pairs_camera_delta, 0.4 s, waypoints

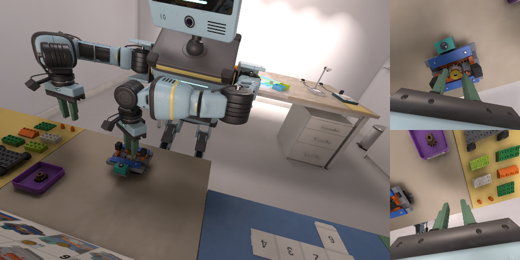R -453 -53 653, -17 84 52, -95 -28 13, 27. L -227 67 638, -18 83 52, -71 -48 51, 34. Base. Camera 514, 17 -84 -52

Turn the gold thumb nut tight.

R: position x=+0 y=+0 z=+0 | L: position x=+23 y=-51 z=-32 rotation rx=+0.0 ry=+0.0 rz=-0.1 | base forward=+0 left=+0 turn_left=+0.0
